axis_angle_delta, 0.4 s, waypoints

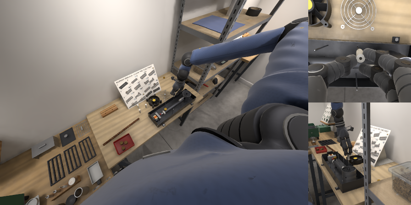R 602 -462 999, 15 -3 -99, 23 -97 6, 4, tips 0 -14 176, 15 15 178, -15 9 176. Base. Head -24 55. Camera 121 -39 1724, 52 -23 -82, -41 -91 0

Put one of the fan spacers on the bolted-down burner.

position: 0.0 -0.1 -4.2; gripper: 0.0; thumb: 0.0 0.5 -0.2; index: 0.0 -0.8 -0.3; middle: 0.0 0.1 0.0
base: 0.0 0.0 0.0
